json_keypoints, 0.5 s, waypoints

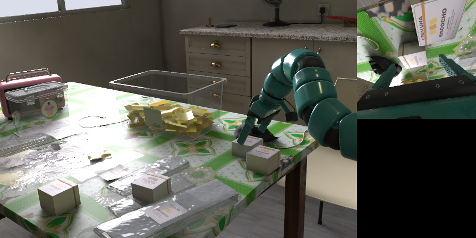R 667 -272 823, 46 1 -89, -1 100 0, 110. Camera 63 716 1266, 64 -70 -32, -75 -66 -6
{"arm": {"points": [612.5, -273.0, 929.5, 667.8, -336.9, 822.5, 666.6, -207.3, 823.0]}}

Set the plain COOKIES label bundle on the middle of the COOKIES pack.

{"arm": {"points": [635.4, -280.3, 883.0, 691.0, -324.1, 776.2, 689.8, -234.5, 776.5]}}
